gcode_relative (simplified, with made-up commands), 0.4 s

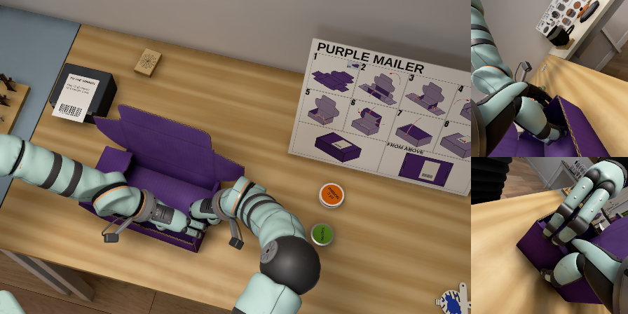R 497 -101 22, 0 -8 -100, -4 100 -8, 4, tips 13 35 102, 18 52 104, 4 52 104. L 448 -69 78, 12 -21 -97, -6 97 -22, 52, tips 13 -8 104, 17 -72 105, 3 -72 105. Base. Camera 132 -304 1346, 37 14 -92, 32 -95 -1

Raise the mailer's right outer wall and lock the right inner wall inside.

T1 G91 G1 X0.1 Y-0.6 Z-3.2 A0.0 B0.0 C0.0 S0.0
T1 M100 (thumb) 1.0 1.0 -0.9
T1 M100 (index) 0.6 4.0 1.4
T1 M100 (middle) -0.3 2.9 1.1
T2 G91 G1 X0.0 Y0.0 Z0.0 A0.0 B0.0 C0.0 S36.6
T2 M100 (index) 0.9 1.4 -0.9
T2 M100 (middle) -0.5 1.5 0.4
